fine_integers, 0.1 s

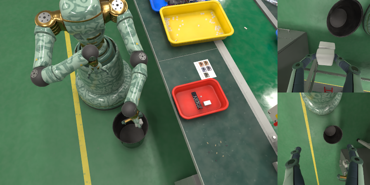R 358 3 743, 0 0 -100, 0 100 0, 83, tips 0 -50 96, 0 49 97. L 591 143 594, 8 22 -97, -99 -5 -10, 25, tips 0 22 96, 0 -14 96. Camera 905 66 1577, -44 11 -89, 26 97 -1
35758,329,74271,3,-31402,26,8320,0,-4950,9645,0,4898,9687,59106,14269,59360,-21234,19994,1348,2518,0,2167,9590,0,-1441,9626

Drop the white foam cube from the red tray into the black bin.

35767,358,74271,4,-31412,21,8320,0,-4950,9645,0,4898,9687,57388,13114,54225,-21497,20258,1247,1032,0,1537,9469,0,-587,9384
